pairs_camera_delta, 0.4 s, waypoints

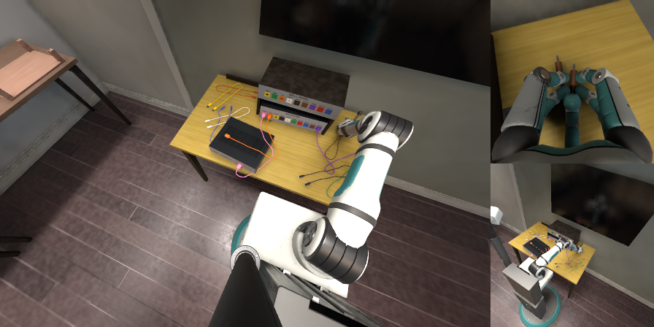R 655 -230 1059, 46 -21 86, 10 98 19, 21, tips 0 -22 146, 21 -7 147, 8 10 143, 12 -17 93, -11 -4 140. Base. Camera 1637, 0 -42 -91

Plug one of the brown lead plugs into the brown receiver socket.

position x=+0 y=+0 z=+0 grip=+8 thumb thumb_x=+0 thumb_y=+1 thumb_z=+0 index index_x=-1 index_y=+0 index_z=+0 middle middle_x=+6 middle_y=+11 middle_z=+2 ring ring_x=+0 ring_y=+0 ring_z=+1 little little_x=-7 little_y=-2 little_z=+3 | base forward=+0 left=+0 turn_left=+0.0
